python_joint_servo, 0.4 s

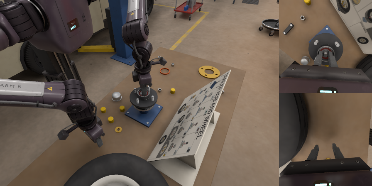R joints 97 79 -125 120 -64 -12 61, 338 -345 72, 0 0 -100, -92 40 0, 46. L joints 103 -8 -116 76 -66 19 25, 466 -89 154, 0 0 -100, 50 -87 0, 20. Torso joints 783. Base. Camera 634 -582 664, -25 66 -71, 95 32 -4
right.servo_j([1.694, 1.385, -2.187, 2.088, -1.117, -0.217, 1.058])
right.gripper.move(0.046)
left.servo_j([1.793, -0.141, -2.027, 1.325, -1.144, 0.327, 0.439])
left.gripper.move(0.020)
torso.move(0.783)
base.move(0.000, 0.000, 0.000)

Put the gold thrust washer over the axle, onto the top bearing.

right.servo_j([1.695, 1.386, -2.187, 2.089, -1.117, -0.218, 1.058])
left.servo_j([1.811, -0.129, -2.010, 1.344, -1.154, 0.328, 0.445])
left.gripper.move(0.050)
